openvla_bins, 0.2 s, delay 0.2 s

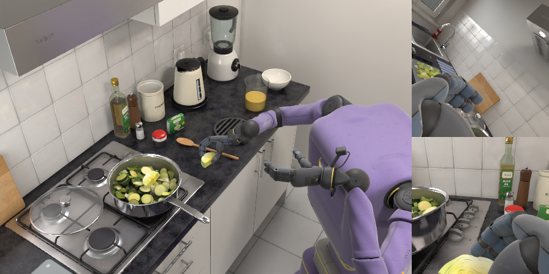R 7 76 1772, -46 88 12, -77 -46 44, 36, tips 17 11 105, 26 62 106, 7 62 106. L 217 66 1263, -56 -45 69, 82 -41 39, 83, tips 17 11 104, 26 -92 107, 7 -92 107. Camera 2173, -1 -78 -62

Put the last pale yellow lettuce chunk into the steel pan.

127 127 126 128 128 128 56 128 128 128 128 127 128 128 127 128 128 128 128 128 128 128 255 128 128 128 128 128 128 128 128 128
